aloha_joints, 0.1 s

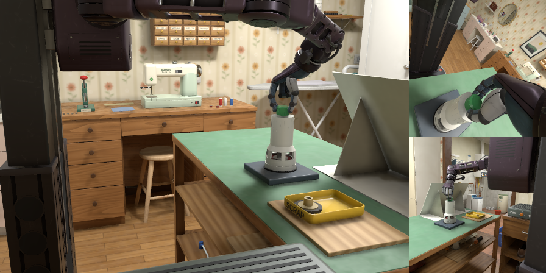R joints 89 29 -103 72 131 -75 -92, 497 -69 178, 0 -1 -100, -57 82 -1, 27, tips 13 19 104, 20 58 106, 5 58 106, -8 34 56, -18 32 50. Torso joints 766. Base. Camera 93 -977 334, 21 95 -23, 98 -21 0
[1.552, 0.512, -1.800, 1.253, 2.290, -1.309, -1.606, 0.33, 0.013, 0.019, 0.104, 0.020, 0.058, 0.106, 0.005, 0.058, 0.106, -0.008, 0.034, 0.056, -0.018, 0.032, 0.050, 0.766, 0.000, 0.000, 0.000]

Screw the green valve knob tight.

[1.552, 0.512, -1.800, 1.252, 2.289, -1.310, -1.606, 0.13, 0.014, 0.032, 0.101, 0.019, 0.052, 0.104, 0.005, 0.053, 0.104, -0.008, 0.034, 0.053, -0.017, 0.032, 0.048, 0.766, 0.000, 0.000, 0.000]
